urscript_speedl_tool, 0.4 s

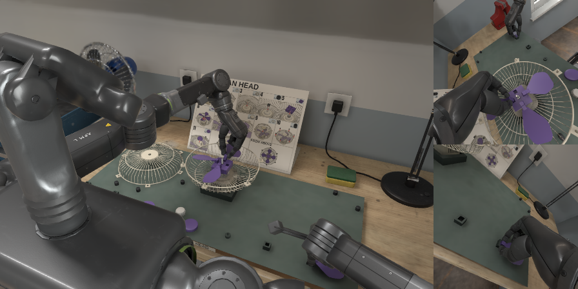R 235 668 499, 2 100 5, 41 -5 91, 4, tips 15 32 124, 15 60 126, 6 43 74, -9 40 66, -21 39 60. L 30 568 809, -23 97 -8, -85 -16 50, 0, tips 15 -36 124, 16 -56 125, 6 -45 63, -10 -43 56, -22 -42 51. Base. Camera 714, 0 55 83, 100 1 0

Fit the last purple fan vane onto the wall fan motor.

speedl(in_tool([0.002, 0.000, 0.001, 0.00, 0.00, 0.00]), a=5) # right
rq_move(255) # right
set_thumb([0.002, 0.014, -0.004]) # right
set_index([0.004, -0.019, -0.006]) # right
set_middle([0.000, 0.000, -0.004]) # right
set_ring([0.000, 0.000, -0.003]) # right
set_little([0.000, 0.000, -0.004]) # right
speedl(in_tool([-0.001, 0.001, 0.000, 0.00, 0.00, -0.01]), a=5) # left
rq_move(254) # left
set_thumb([0.000, 0.000, 0.000]) # left
set_index([0.000, 0.000, 0.000]) # left
set_middle([0.000, 0.000, 0.000]) # left
set_ring([0.000, 0.000, 0.000]) # left
set_little([0.000, 0.000, 0.000]) # left
set_base([0.000, 0.000, 0.000])
